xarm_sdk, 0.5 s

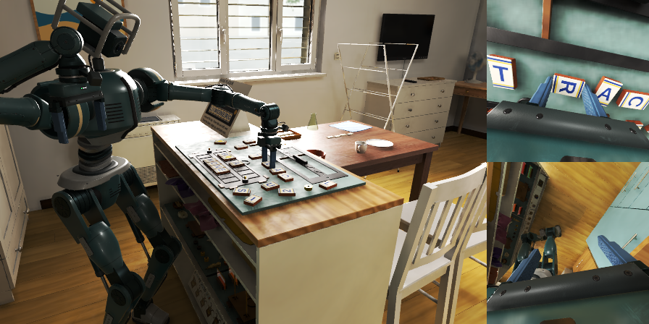R 301 -361 297, 0 0 -100, 0 -100 0, 110. L 576 270 28, 0 1 -100, 72 -70 -1, 55. Base. Camera 966 -964 522, -35 87 -36, 93 37 0
right.set_servo_cartesian([301.1, -361.1, 297.1, -180.0, 0.0, -0.1])
right.set_gripper_position(850)
left.set_servo_cartesian([576.0, 269.8, 28.1, -179.7, -0.2, 45.9])
left.set_gripper_position(427)
base.move(0.0, 0.0, 0.0)

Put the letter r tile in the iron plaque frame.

right.set_servo_cartesian([301.3, -361.1, 297.0, -180.0, 0.0, -0.1])
left.set_servo_cartesian([550.2, 234.6, 72.4, -179.6, -0.1, 65.9])
left.set_gripper_position(381)
